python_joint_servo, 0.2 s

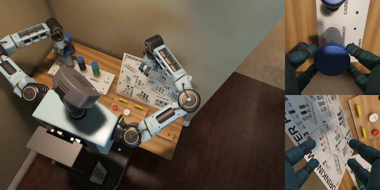R joints 117 43 -102 100 -70 93 78, 465 -167 312, 0 0 -100, -92 38 0, 51, tips 19 -34 131, 19 33 131, -19 34 131, -19 -33 131. L joints 116 76 -118 109 -85 85 -147, 434 365 194, 0 0 -100, -100 -3 0, 44, tips 20 29 131, 19 -31 131, -19 -30 131, -19 30 131. Torso joints 681. Base. Camera -152 -295 1322, 41 9 -91, 37 -92 8
right.servo_j([2.044, 0.753, -1.776, 1.745, -1.218, 1.628, 1.358])
right.gripper.move(0.051)
right.move_thumb(0.019, -0.034, 0.131)
right.move_index(0.019, 0.033, 0.131)
right.move_middle(-0.019, 0.034, 0.131)
right.move_ring(-0.019, -0.033, 0.131)
left.servo_j([2.023, 1.331, -2.057, 1.901, -1.489, 1.491, -2.567])
left.gripper.move(0.044)
left.move_thumb(0.020, 0.029, 0.131)
left.move_index(0.019, -0.031, 0.131)
left.move_middle(-0.019, -0.030, 0.131)
left.move_ring(-0.019, 0.030, 0.131)
torso.move(0.681)
base.move(0.000, 0.000, 0.000)

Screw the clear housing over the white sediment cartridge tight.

right.gripper.move(0.052)
right.move_index(0.019, 0.035, 0.131)
right.move_middle(-0.019, 0.033, 0.131)
right.move_ring(-0.019, -0.034, 0.131)
left.servo_j([2.022, 1.330, -2.057, 1.902, -1.488, 1.490, -2.575])
left.gripper.move(0.060)
left.move_thumb(0.019, 0.039, 0.131)
left.move_index(0.019, -0.039, 0.131)
left.move_middle(-0.019, -0.040, 0.131)
left.move_ring(-0.019, 0.039, 0.131)
